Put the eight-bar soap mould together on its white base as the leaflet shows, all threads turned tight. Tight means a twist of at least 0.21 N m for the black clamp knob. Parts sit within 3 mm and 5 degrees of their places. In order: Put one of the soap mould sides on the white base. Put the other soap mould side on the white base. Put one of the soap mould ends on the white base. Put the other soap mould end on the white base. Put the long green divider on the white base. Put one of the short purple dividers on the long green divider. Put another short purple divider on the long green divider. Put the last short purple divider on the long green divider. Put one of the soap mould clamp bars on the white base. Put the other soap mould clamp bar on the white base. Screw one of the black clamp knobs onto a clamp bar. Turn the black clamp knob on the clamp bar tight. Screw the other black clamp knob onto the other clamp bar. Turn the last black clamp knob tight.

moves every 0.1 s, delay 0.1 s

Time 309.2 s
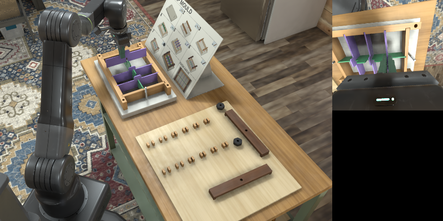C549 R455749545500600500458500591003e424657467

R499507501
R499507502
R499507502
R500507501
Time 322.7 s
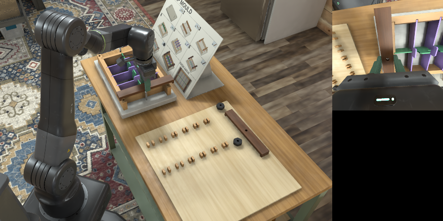C549 R482750499500600500458500591034e433642441

R500507501
R500507501
R499507502
R499506502
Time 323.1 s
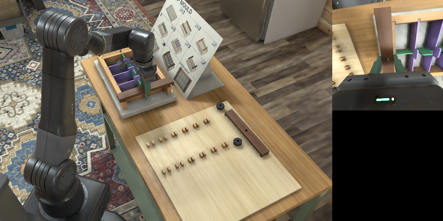C549 R482753499500600500458500591034e434642442

R499506501
R500507501
R500507501
R499506501
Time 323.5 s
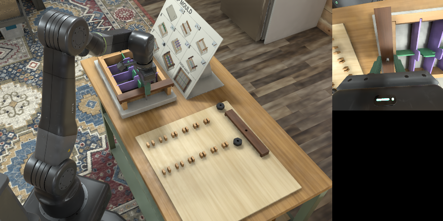C549 R482755499500600500458500591034e434643443

hold
hold
R499501501
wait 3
R500502501500500500513
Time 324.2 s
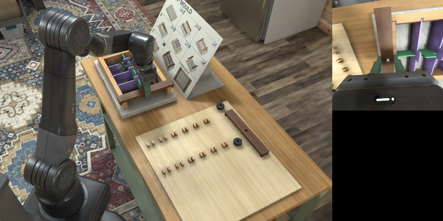C549 R482755499500600500458500591034e434643443

hold
hold
hold
R499497502
R499487502
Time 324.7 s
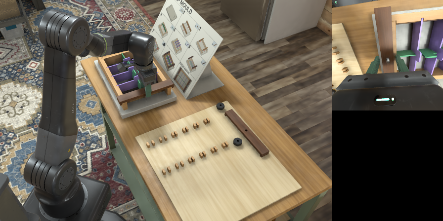C549 R482755499500600500458500591047e434643443

R506477499500499500508
R521472492500497500500
R537475485499493500500
R550486481499485500500
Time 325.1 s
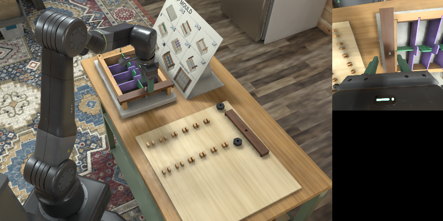C549 R488745496500600500454500589055e436641438

R557496478500476500500
R560501476500469500500
R560501476500464500500
R559501476500462499500
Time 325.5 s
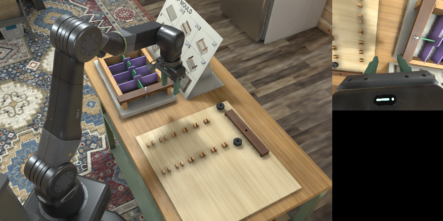C549 R513742486499600500424499565055e449644437

R559501476500461499500
R559501476499461499500
R559502476499462499500
R559502476500462499500
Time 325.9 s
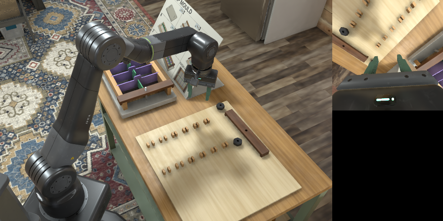C549 R539742475499600500401499513055e464652437

R559503476500463499500
R559505476500468499500
R556512478500475500500
R548527481500484500500
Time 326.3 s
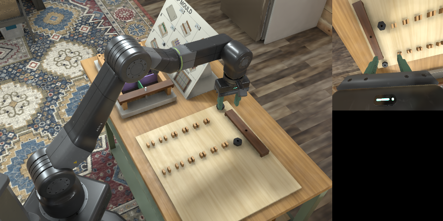C549 R562743465500600500406500467055e477661436

R535538486500492499500
R519539493
R506532499
R500522501
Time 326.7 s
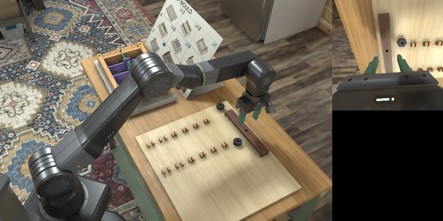C549 R578758458499600500412500453055e491675436

R499513501
hold
hold
hold
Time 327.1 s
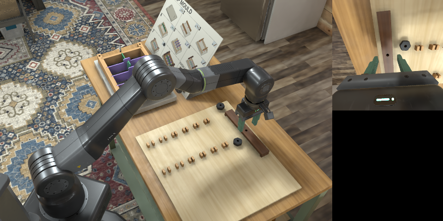C549 R578762458500600500412500453055e492676436

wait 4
R499508501
R499514501499500500500
R499516501
R499514501
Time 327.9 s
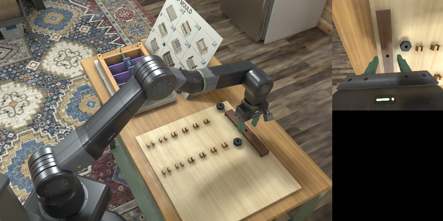C549 R578766458500600500412500453055e493678437

R499510501
R499506501
R499503501
hold
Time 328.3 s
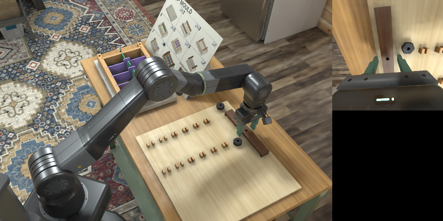C549 R578769458500600500412500453055e493679437

R499502501500500500460
R499502501500500500460
R499501501500500500460
hold
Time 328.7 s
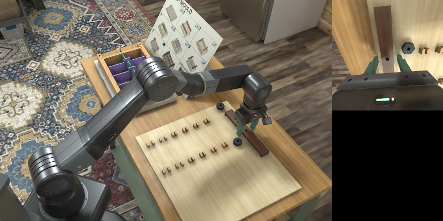C549 R578770458500600500412500453055e493679437

hold
R500501501500500500465
hold
hold
hold
